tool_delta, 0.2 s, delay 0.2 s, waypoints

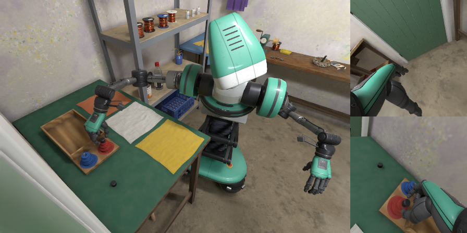R -346 627 523, -1 100 0, -50 0 -86, 20, tips 15 22 124, 15 71 126, 6 43 74, -10 40 66, -21 39 59. L 622 804 411, 0 100 0, 39 0 92, 96, tips 15 12 123, 21 -106 124, 4 -106 125, -13 -107 122, -28 -104 102. Base. Camera 1488, -1 68 73, 100 1 0

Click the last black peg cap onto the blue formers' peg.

R502504485500500500499t500501500i500499500m500500500r500500500l500500500 L500500499500500500500 B500500500
